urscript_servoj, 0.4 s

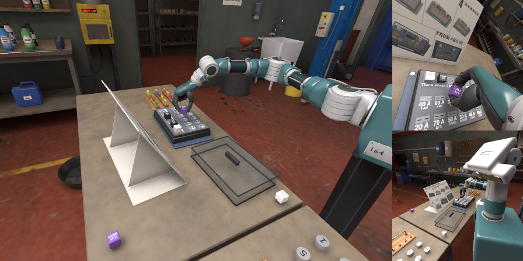R joints 84 117 -81 89 80 -59 21, 281 -712 113, 0 1 -100, 70 -72 -1, 23, tips 15 25 124, 24 63 126, 6 64 125, -10 42 56, -22 42 51. Torso joints 633. Base. Camera 873 -64 545, -62 -58 -53, -71 71 5
servoj([1.4681, 2.0416, -1.4218, 1.5514, 1.3995, -1.0224, 0.3725])
rq_move(194)
set_thumb([0.015, 0.025, 0.124])
set_index([0.024, 0.063, 0.126])
set_middle([0.006, 0.064, 0.125])
set_ring([-0.010, 0.042, 0.056])
set_little([-0.022, 0.042, 0.051])
set_torso([0.633])
set_base([0.000, 0.000, 0.0000])

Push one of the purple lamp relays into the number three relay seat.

servoj([1.5331, 1.9106, -1.4371, 1.2776, 1.6548, -1.0304, -0.1629])
rq_move(233)
set_thumb([0.017, 0.041, 0.120])
set_index([0.022, 0.053, 0.123])
set_middle([0.006, 0.057, 0.122])
set_ring([-0.010, 0.041, 0.057])
set_little([-0.021, 0.041, 0.052])
set_base([0.000, 0.000, 0.0001])
